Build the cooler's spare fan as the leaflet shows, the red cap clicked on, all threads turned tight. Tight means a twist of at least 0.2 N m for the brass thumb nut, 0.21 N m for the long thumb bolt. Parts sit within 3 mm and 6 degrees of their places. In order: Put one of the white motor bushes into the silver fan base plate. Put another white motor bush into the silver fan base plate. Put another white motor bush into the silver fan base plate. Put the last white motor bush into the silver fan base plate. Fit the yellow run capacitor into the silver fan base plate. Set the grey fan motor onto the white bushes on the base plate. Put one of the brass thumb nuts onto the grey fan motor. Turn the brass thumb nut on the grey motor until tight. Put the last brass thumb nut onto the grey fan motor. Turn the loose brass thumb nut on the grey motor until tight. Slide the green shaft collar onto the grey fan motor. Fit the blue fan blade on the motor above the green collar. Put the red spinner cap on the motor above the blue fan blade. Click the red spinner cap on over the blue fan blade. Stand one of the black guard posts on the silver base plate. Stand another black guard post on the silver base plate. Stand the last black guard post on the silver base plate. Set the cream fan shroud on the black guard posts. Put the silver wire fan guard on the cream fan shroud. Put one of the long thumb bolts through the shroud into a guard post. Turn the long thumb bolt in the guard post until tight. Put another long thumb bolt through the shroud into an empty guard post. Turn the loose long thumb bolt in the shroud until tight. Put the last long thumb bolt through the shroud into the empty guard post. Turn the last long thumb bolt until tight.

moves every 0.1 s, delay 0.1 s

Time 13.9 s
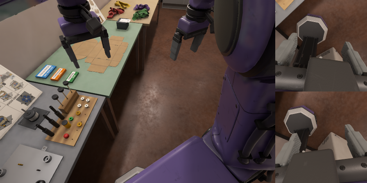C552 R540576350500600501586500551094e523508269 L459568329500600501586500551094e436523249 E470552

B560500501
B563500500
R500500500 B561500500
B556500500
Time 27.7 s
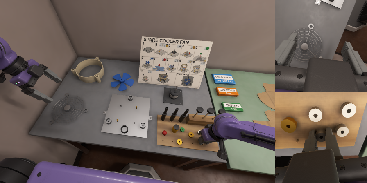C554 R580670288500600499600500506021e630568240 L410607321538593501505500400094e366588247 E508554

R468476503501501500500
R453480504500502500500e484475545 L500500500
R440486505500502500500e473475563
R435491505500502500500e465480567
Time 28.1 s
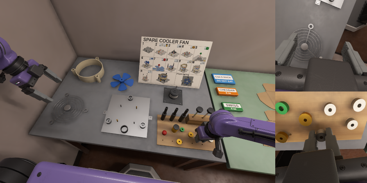C554 R571663289500600500600500504021e627563247 L410607321537593502505500400094e366588247 E508554

R433494505500503501500e457485566
R432495504500503501500e451489562
R432495506500504502500e449492555
R432496508e445496549
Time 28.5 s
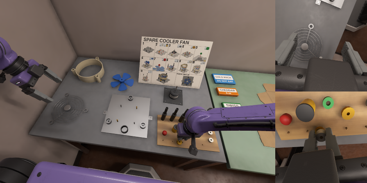C554 R548660290501600500600499501021e613556270 L411607321537593501505500400094e366588247 E508554

R433496511500504501500e443498543
R434496513500504501500e443501536
R435495516500504501500e444503530
R435495519500503501500e447505524
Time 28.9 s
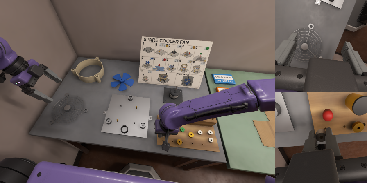C554 R524659293501600499600499497021e592555286 L411607321537593501505500400094e366588247 E508554

R436494523500503501500e446507520
R437495525500503501500e446511516
R438495527501504501500e449512512
R438495528e449513508
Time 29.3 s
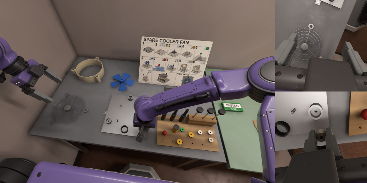C554 R502657300501600499600499493021e572557294 L411607321537593501505500400094e366588247 E508554

R438496528501503501500e448516505
R440498528501502501500e447519502
R447504524501502501500e453521499
R457510520501502501500e459522497
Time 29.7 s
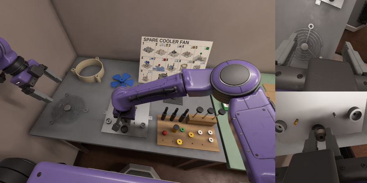C554 R480656309500600499599499489021e553563296 L411607321537593501505500400094e366588247 E508554

R474516513e474519497
R489517508e486517499
R499513504e495509500
Re501503500
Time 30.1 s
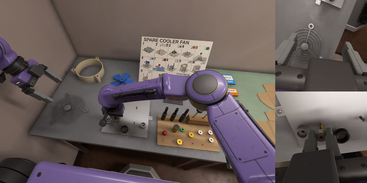C554 R468660314500600499599500488021e542570295 L411607321538593501505500400094e366588247 E508554

R501501501
hold
hold
R500500500
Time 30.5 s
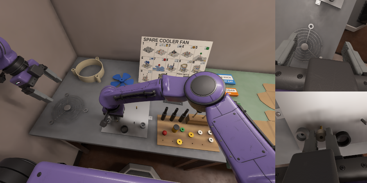C554 R468662315500600500599500488021e542571295 L411607321538593501505500400094e366588247 E508554

R500501500
R500502499
R500504499
R500505499
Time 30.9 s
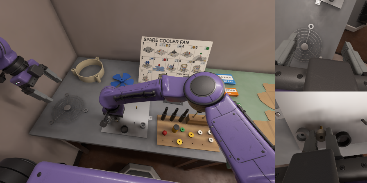C554 R468662314500600500599500488021e541571295 L411607321538593501505500400094e366588247 E508554

R501506500
R501506500
R501506500
R500506500
